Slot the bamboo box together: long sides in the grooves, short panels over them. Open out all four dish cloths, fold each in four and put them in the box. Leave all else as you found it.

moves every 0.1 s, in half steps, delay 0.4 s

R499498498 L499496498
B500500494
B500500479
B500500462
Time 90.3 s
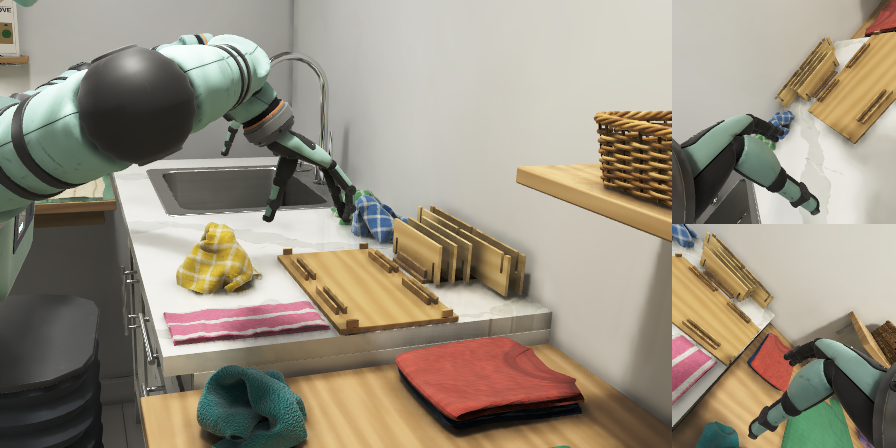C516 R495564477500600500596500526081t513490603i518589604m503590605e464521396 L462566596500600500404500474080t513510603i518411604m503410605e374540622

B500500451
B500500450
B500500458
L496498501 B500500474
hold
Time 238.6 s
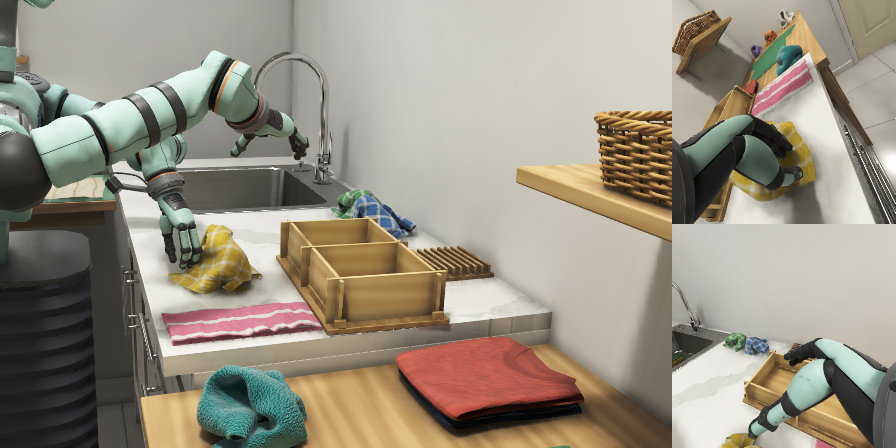C516 R475555537475571566594500535081t513490603i518589604m503590605e409549458 L437608548500600500427500568023t513478604i518443605m503443606e408572637

L498504501
L498504501i500500501m500499500
hold
Lt500500501
Lm500499500
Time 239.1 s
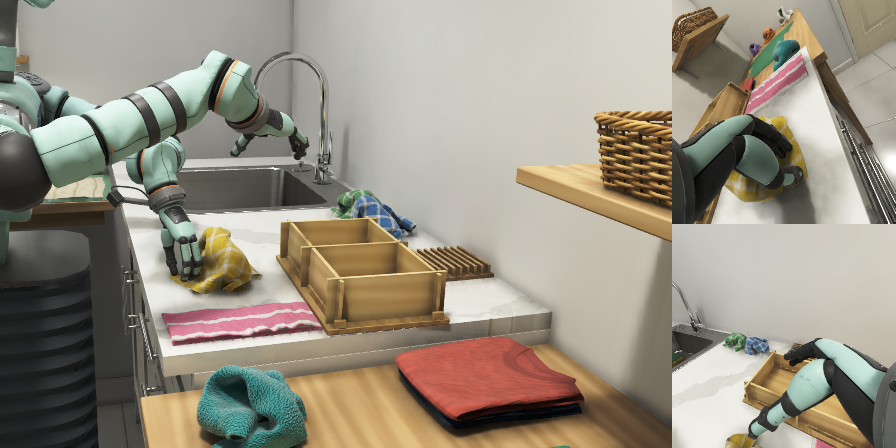C516 R475555537475571566594500535081t513490603i518589604m503590605e409549458 L437612548500600500427500568022t513478604i518443605m503444605e407574637

Lt500498500i500502500m500502500
Lt500494500i500505500m500505500
hold
Li500505500m500505500
Lt500494500i500505500m500505500
Li500505500m500505500
Lt500494500i500505500m500505500
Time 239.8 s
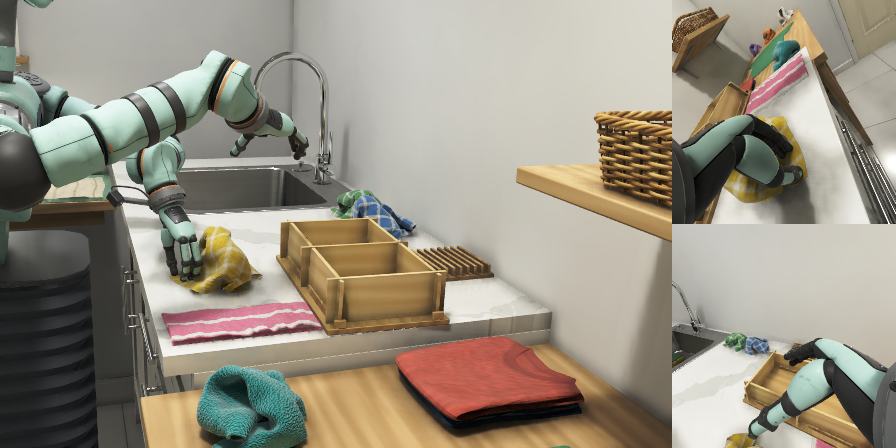C516 R475555537475571566594500535081t513490603i518589604m503590605e409549458 L437612548500600500427500568017t512476605i517446605m503446605e407574637

Lt500494500i500505500m500505500
Lt501493500i500506500m500505500
Lt501499499i500506499m500505500
Li500501499m500506500
Lt501497498i500501499
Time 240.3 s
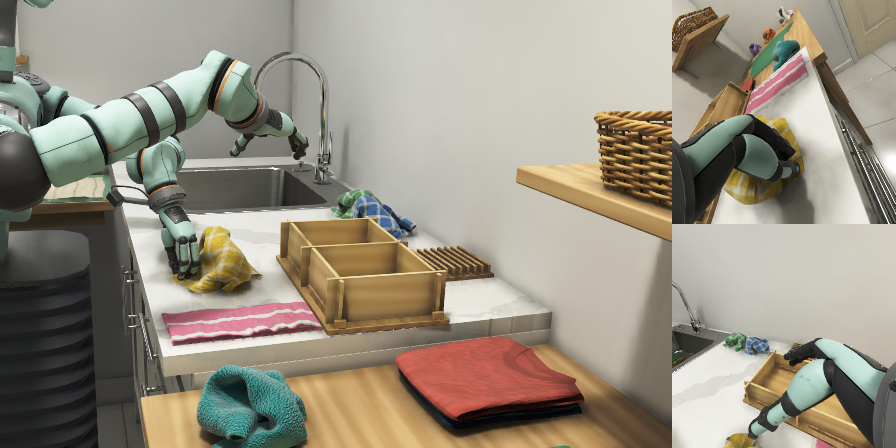C516 R475555537475571566594500535081t513490603i518589604m503590605e409549458 L437611548500600500427500568004t512470605i517453606m503453605e407574637

Lt501489498i500505499m500501499
Lt502485497i499508498m500501498
Lt502484496i499509497
Lm501503498
Lt502485495
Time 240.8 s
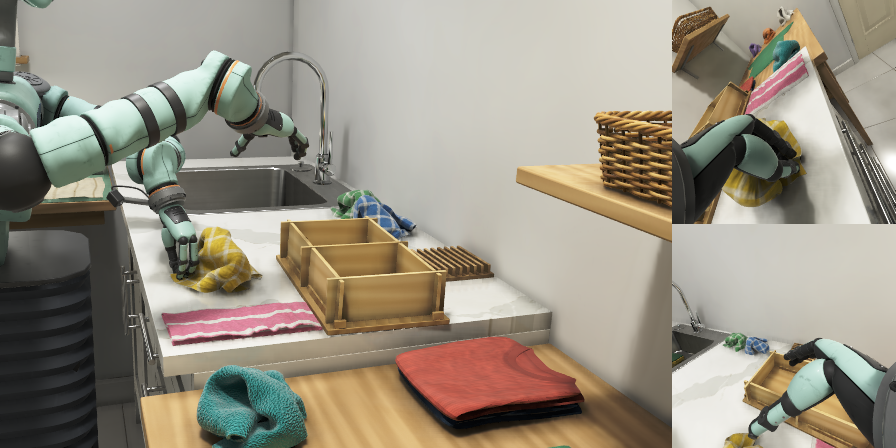C516 R475555537475571566594500535081t513490603i518589604m503590605e409549458 L437612548500600500427500568000t512471605i518456605m503460606e407574637

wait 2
L498502501
L498498501
L498490501
L498482501
L498470506
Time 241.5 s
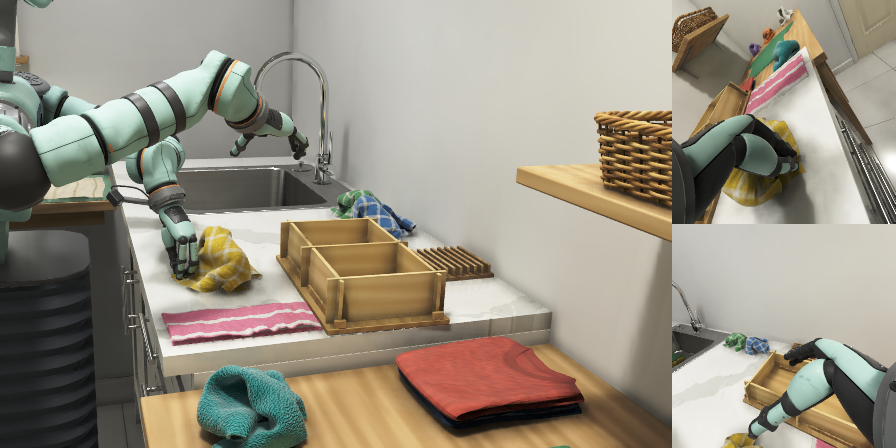C516 R475555537475571566594500535081t513490603i518589604m503590605e409549458 L437611548500600500427500568000t512468605i518456606m504457606e407573637

L497458510
L499450512
L500446515
L501442517
L499446516
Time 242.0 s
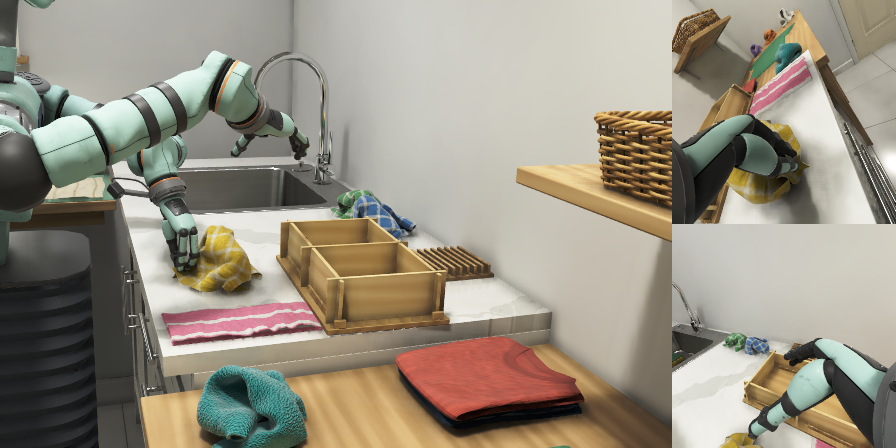C516 R475555537475571566594500535081t513490603i518589604m503590605e409549458 L437606549500600500427500568000t512468605i518456606m504457606e408570638

L499456512
L500466508
L498482506
hold
hold
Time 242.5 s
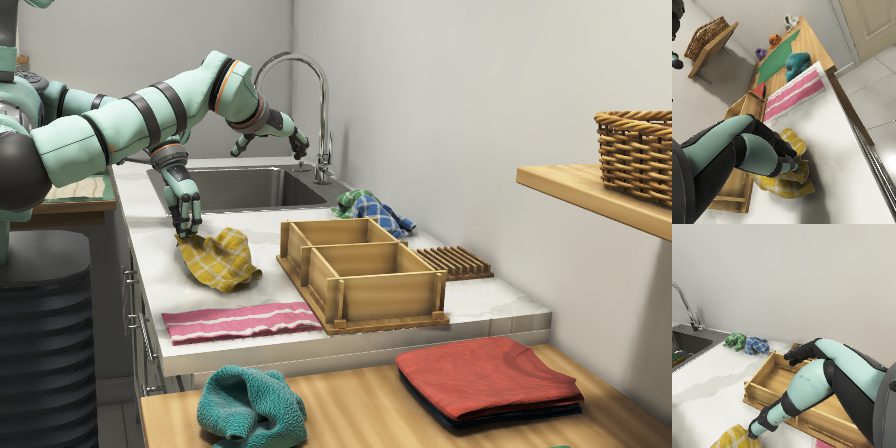C516 R475555537475571566594500535081t513490603i518589604m503590605e409549458 L438592553500600500427500568000t512468605i518456606m504457606e410562641

hold
hold
hold
hold
hold
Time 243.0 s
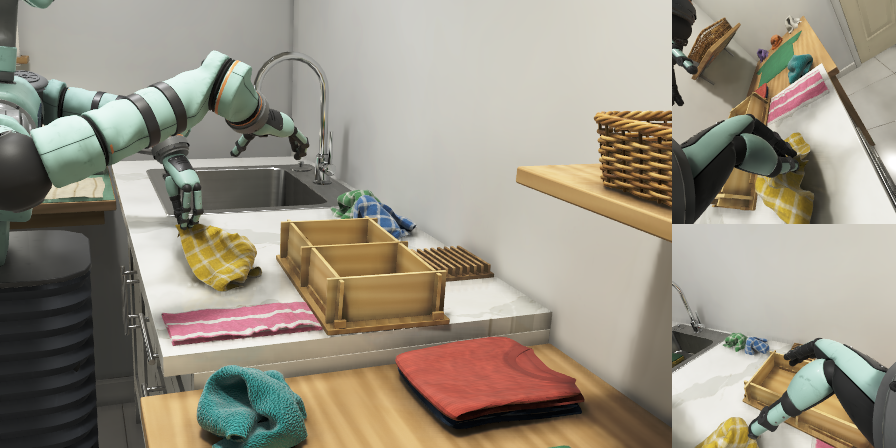C516 R475555537475571566594500535081t513490603i518589604m503590605e409549458 L438590553500600500427500568000t512468605i518456606m504457606e410560642

L499484512501496498500
L500470523499492498500
L500458535497486497500
L501448546499482498500e499474533
L502444551499480498500
L502442551499480496500
L502442551499482496500
L502442549499482498500
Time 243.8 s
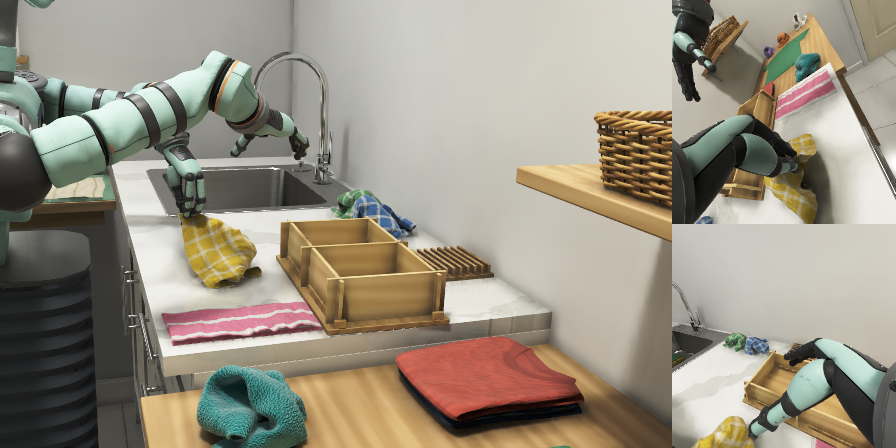C516 R475555537475571566594500535081t513490603i518589604m503590605e409549458 L439583559502600499421502562000t512468605i518456606m504457606e410555647

L502444549499482498500
L502444549497480495500
L502444551497480495500
L502446549499482496500
L507450548499480496500
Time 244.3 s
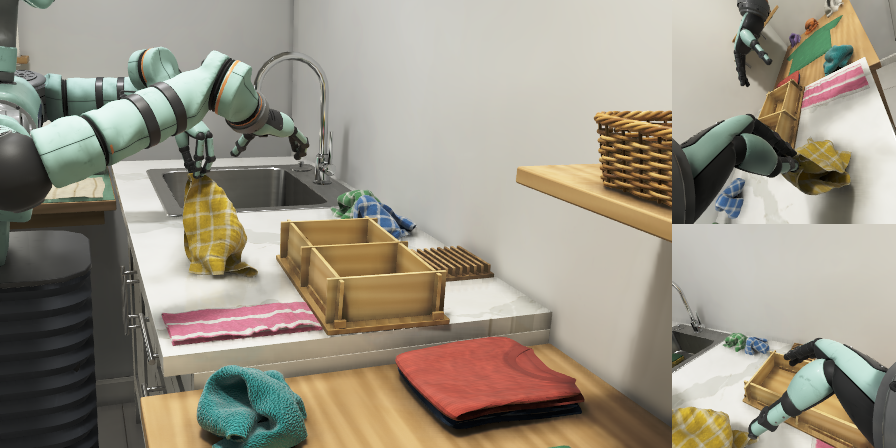C516 R475555537475571566594500535081t513490603i518589604m503590605e409549458 L440568573505600498412505546000t512468605i518456606m504457606e408543658

L509454548500480494500e485474523
L511458547500480492500
L513460548500480492500
L511460547500480492500
L511460547498480491500
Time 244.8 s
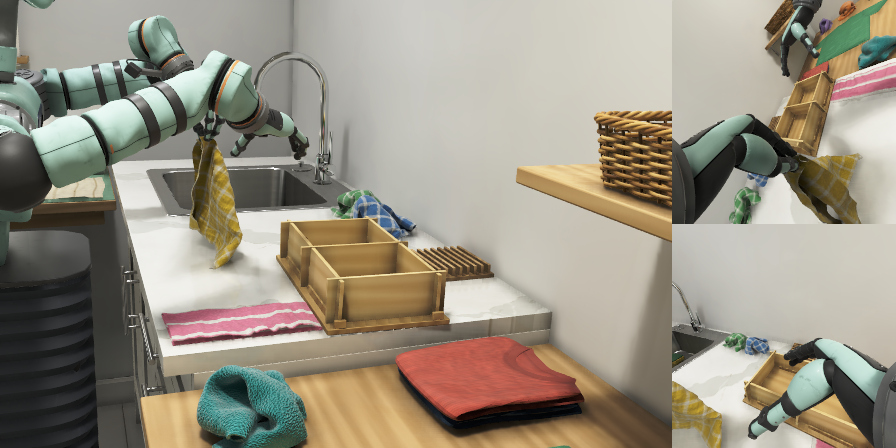C516 R475555537475571566594500535081t513490603i518589604m503590605e409549458 L443554586510599497405511529000t512468605i518456606m504457606e403532666

L511458547498480491500
L511458547500480492500
L511460547500480492500
L512460545498480491500
L508468538500484494500
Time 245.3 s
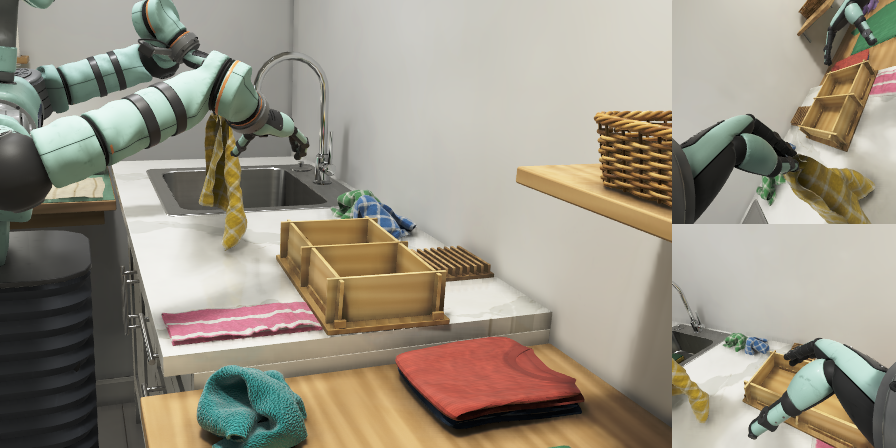C516 R475555537475571566594500535081t513490603i518589604m503590605e409549458 L447543599518598499402518510000t512468605i518456606m504457606e398525672

L505476526502488494500
L502486515
hold
hold
hold
